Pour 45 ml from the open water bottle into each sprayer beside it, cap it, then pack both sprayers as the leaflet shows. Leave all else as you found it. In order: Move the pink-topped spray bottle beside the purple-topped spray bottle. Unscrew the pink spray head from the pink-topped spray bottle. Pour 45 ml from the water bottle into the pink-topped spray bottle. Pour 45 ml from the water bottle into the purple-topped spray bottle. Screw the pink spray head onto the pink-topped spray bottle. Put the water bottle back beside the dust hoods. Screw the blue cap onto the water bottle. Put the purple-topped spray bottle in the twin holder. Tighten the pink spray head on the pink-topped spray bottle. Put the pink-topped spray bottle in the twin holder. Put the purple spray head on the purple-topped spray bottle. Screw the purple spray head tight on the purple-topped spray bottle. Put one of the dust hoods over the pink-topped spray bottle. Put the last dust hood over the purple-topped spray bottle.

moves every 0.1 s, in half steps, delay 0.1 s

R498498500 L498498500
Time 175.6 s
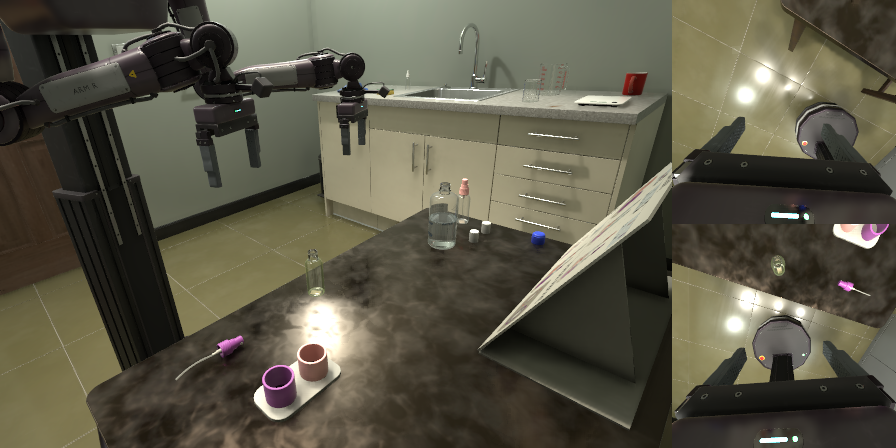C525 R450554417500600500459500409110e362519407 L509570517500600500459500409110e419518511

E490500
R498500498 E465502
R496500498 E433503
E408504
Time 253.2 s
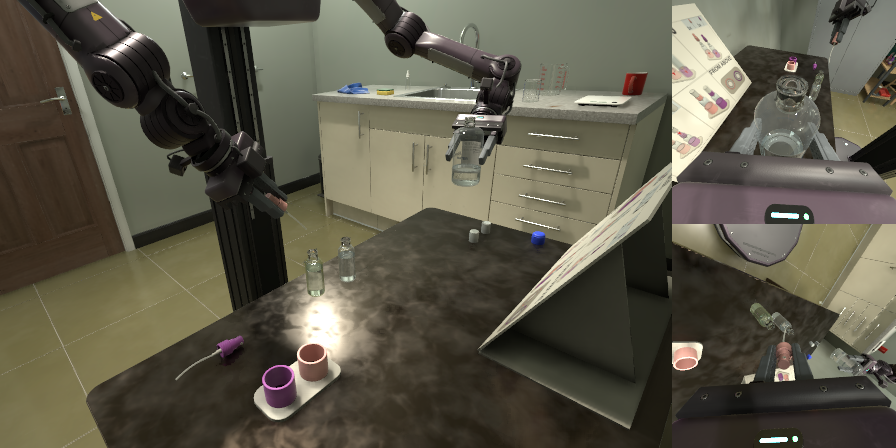C525 R474564400549580534518453587022e392451373 L567564453449547428419501559063e547498539

R561508539472500540500
R565506540470500542500
R565506537470500542500
R558504533473498539500
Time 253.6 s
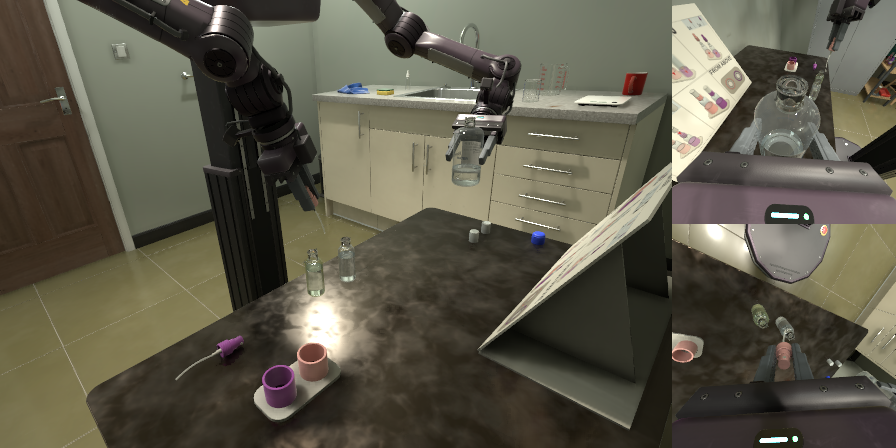C525 R488566408523596516528478593022e413472370 L567564453449547428419501559063e547498539

R550500530476498533500
R535500522484500524500e624536515
R519500515488500514500e583510510
hold
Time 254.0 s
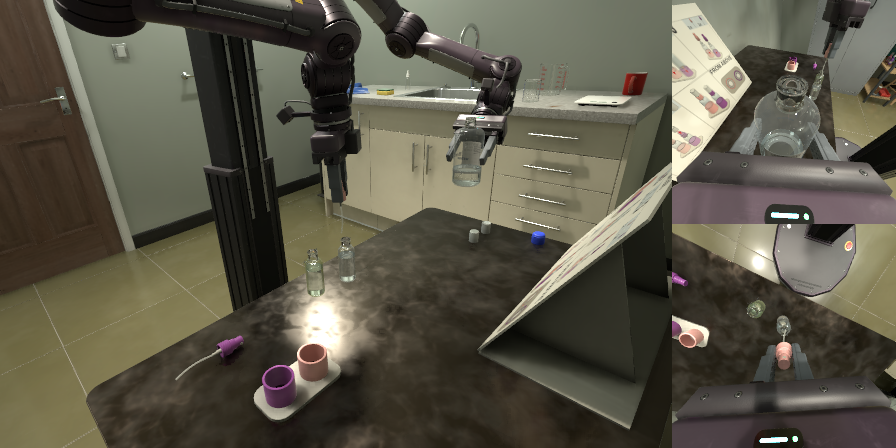C525 R498567413502600501530498595022e438482373 L567564454448547428419501559063e547498540

hold
hold
hold
hold
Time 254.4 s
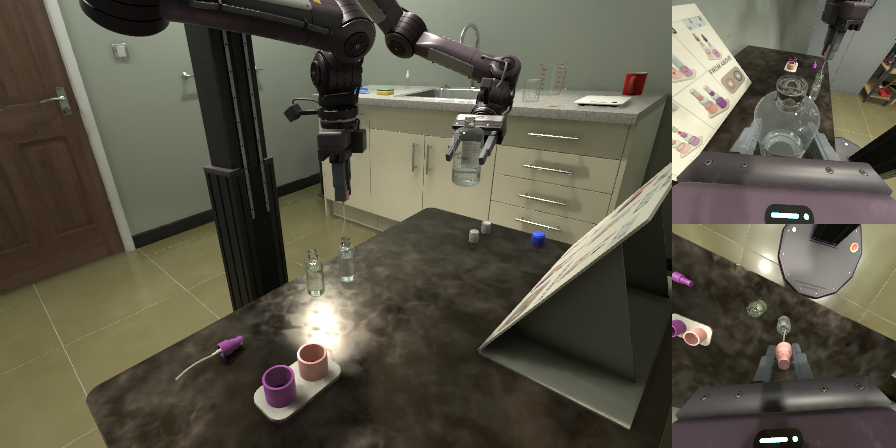C525 R498567414500600500530500596022e439482373 L567564454449547428419501559063e547498540

hold
hold
hold
hold
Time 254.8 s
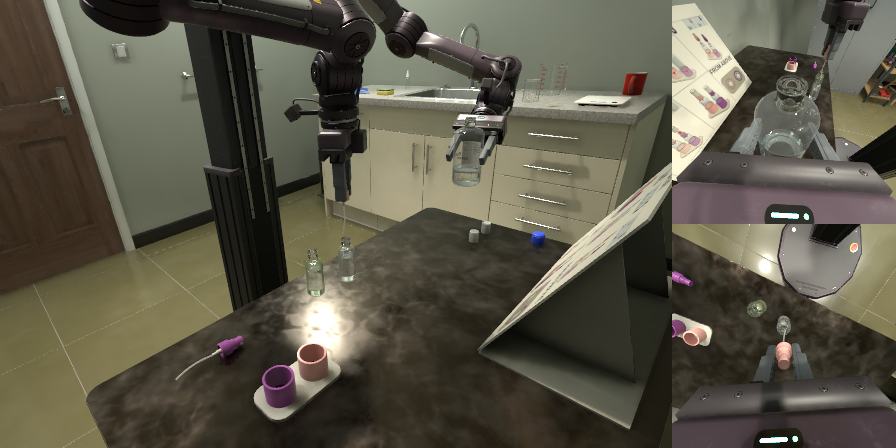C525 R498567414500600500530500595022e439482373 L567564454448547428419501559063e547498540

R500502497
R502504496501500501500e513492496
R502508496e514490495
R503514497e511494498
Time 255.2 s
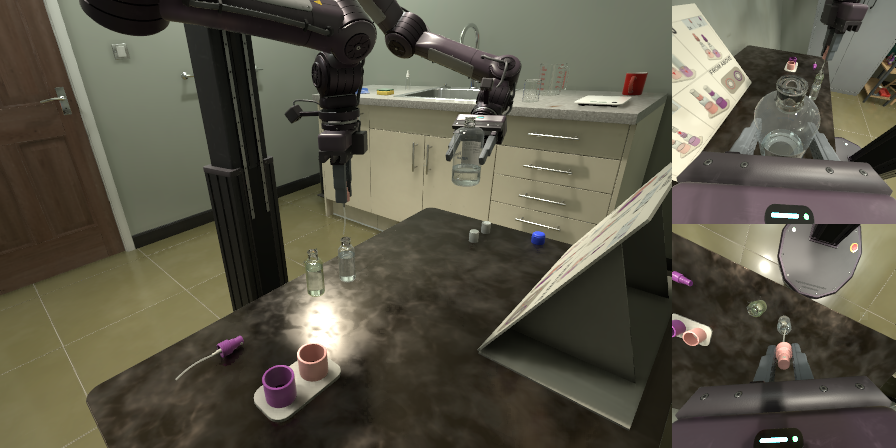C525 R499568413500600500530500596022e441481372 L567564454449547428419501559063e547499540

R501520499e507500502
R497524500
R493530504
R493534504
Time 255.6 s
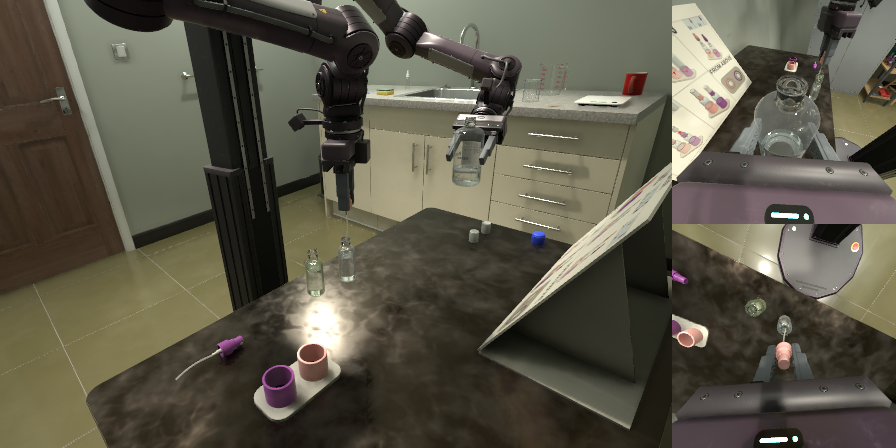C525 R499573413499600500530500595022e441482373 L567564454448547428419501559063e547498540

R493538504
R494542503
R497540503e500520514
R497534503e500520514
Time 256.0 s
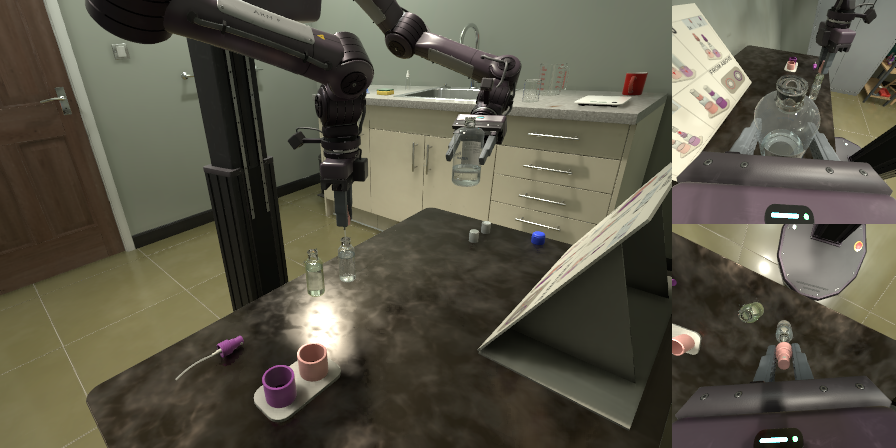C525 R498582414499600500530500596022e441486375 L567564454448547428419501559063e547498540

R499524501
R497516500
hold
hold
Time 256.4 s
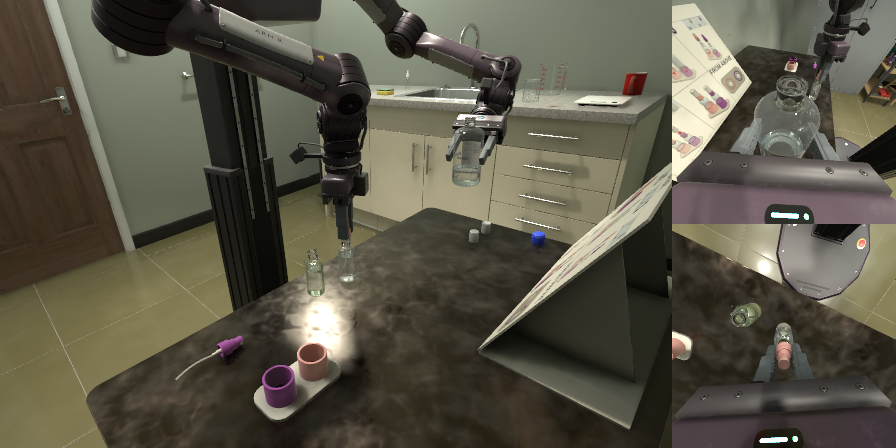C525 R498587414500600500530500596022e440487376 L567564453448547428419501559063e547498540

hold
hold
R499500501495500494500
R497500503488500490500
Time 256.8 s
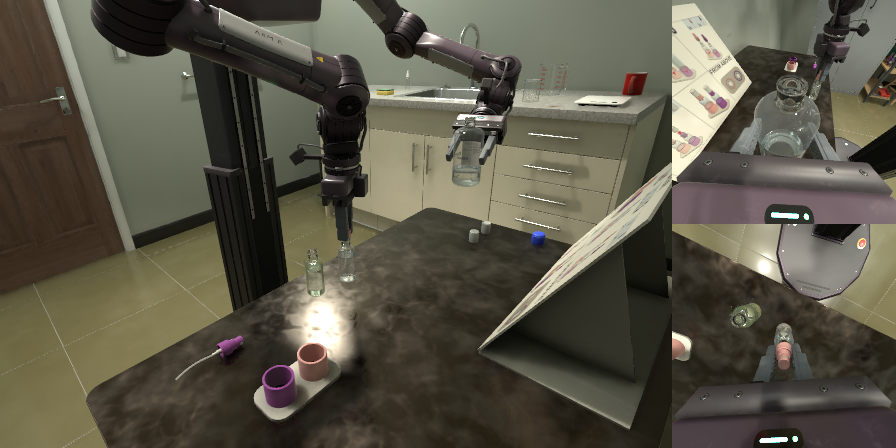C525 R499587414500600500530500595022e440487376 L567564454448547428419501559063e547498540

R494498503482500484500
R494498503479500481500
R496500504485500484500
R497504503492500491500
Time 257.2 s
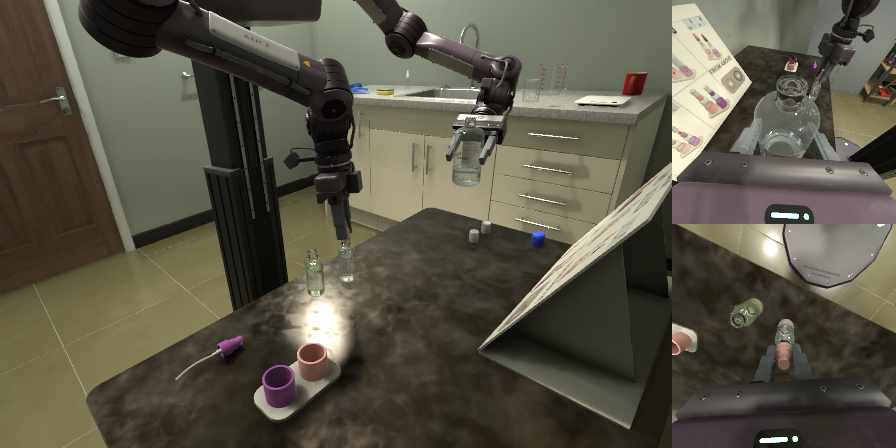C525 R498587414512598487530509595022e436487376 L567564454448547428419501559063e547498540

R499504499
R503504497
R503502497
R500502497
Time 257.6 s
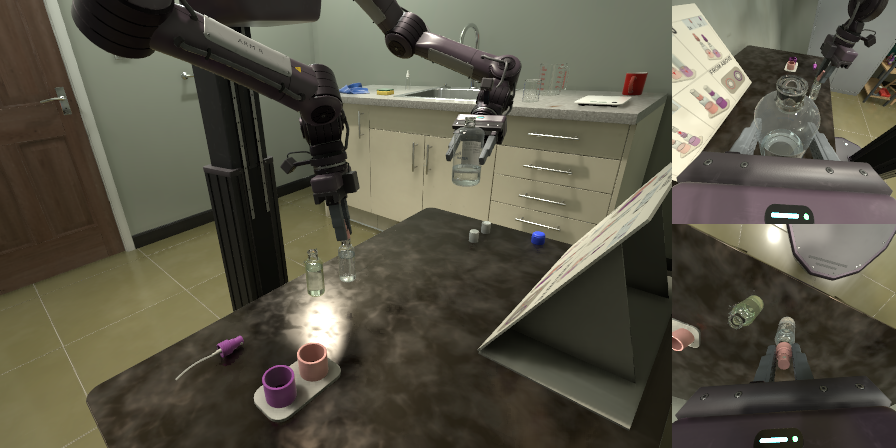C525 R498588414514598484530511595022e436488376 L567564454448547428419501559063e547498540

R500504497504500504500
R500504497510500507500
R499504499512500510500
R497506500512502513500
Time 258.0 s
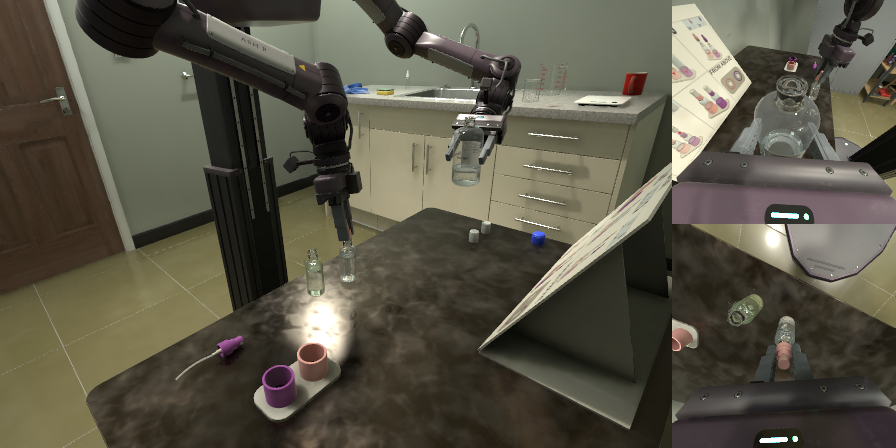C525 R499588414511599489530508595022e437487376 L567564454449547428419501559063e547498539

R497508500514500515500
R496508501514500512500
R493510501511500509500
R493510501507500507500
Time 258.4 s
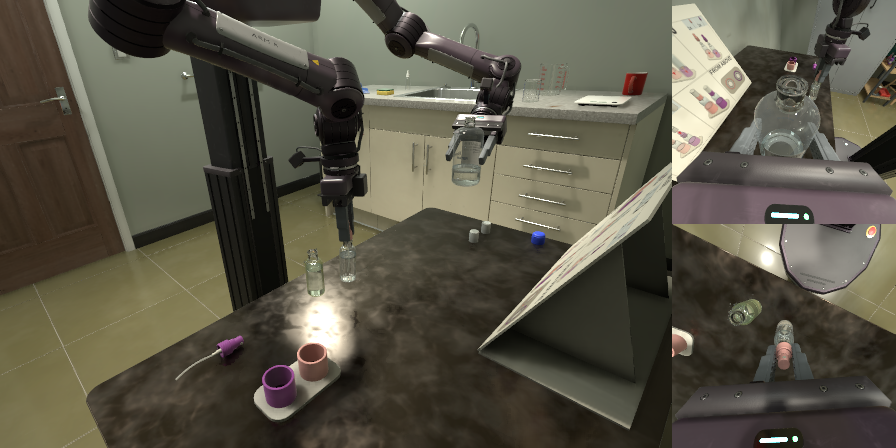C525 R499587414502600497530502595022e440488377 L567564454448547428419501559063e547498539

R494510503
hold
hold
R496508501
